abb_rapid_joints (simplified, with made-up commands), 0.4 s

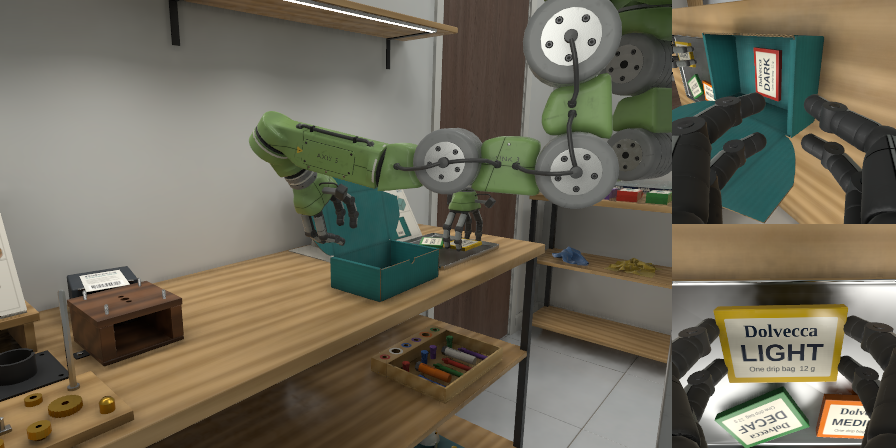R joints 17 -6 65 44 46 -129 -61, 514 -329 38, 0 0 -100, 0 100 0, 94, tips 19 -57 148, 18 53 147, -18 53 147, -18 -57 147. L joints 20 -6 87 22 101 -148 -37, 514 192 160, 0 -64 -77, 0 77 -64, 30, tips 18 23 147, 18 -23 147, -18 -23 147, -18 23 147. Torso joints 713. Base. Camera -161 911 377, 68 -71 -20, -73 -69 -1
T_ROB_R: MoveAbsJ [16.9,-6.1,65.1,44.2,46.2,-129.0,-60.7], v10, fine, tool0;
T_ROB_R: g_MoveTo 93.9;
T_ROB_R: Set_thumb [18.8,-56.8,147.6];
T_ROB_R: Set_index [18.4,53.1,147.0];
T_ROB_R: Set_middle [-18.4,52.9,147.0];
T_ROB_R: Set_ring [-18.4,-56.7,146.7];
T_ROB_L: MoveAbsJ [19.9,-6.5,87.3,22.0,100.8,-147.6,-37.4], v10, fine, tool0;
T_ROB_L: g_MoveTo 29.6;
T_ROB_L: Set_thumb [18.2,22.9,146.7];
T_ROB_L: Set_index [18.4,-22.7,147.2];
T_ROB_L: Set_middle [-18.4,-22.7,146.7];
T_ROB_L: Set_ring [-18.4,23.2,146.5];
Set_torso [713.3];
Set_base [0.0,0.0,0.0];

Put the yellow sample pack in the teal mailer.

T_ROB_R: MoveAbsJ [7.4,-11.1,80.0,39.9,53.2,-139.3,-44.3], v300, fine, tool0;
T_ROB_R: g_MoveTo 79.1;
T_ROB_R: Set_thumb [18.8,-48.7,148.4];
T_ROB_R: Set_index [18.4,36.8,147.4];
T_ROB_R: Set_middle [-18.4,36.5,147.5];
T_ROB_R: Set_ring [-18.4,-36.8,147.6];
T_ROB_L: MoveAbsJ [19.9,-6.4,87.2,22.0,100.8,-147.6,-37.4], v10, fine, tool0;
T_ROB_L: g_MoveTo 29.8;
T_ROB_L: Set_index [18.4,-22.6,147.2];
T_ROB_L: Set_middle [-18.4,-23.4,146.0];
T_ROB_L: Set_ring [-18.4,23.5,146.6];
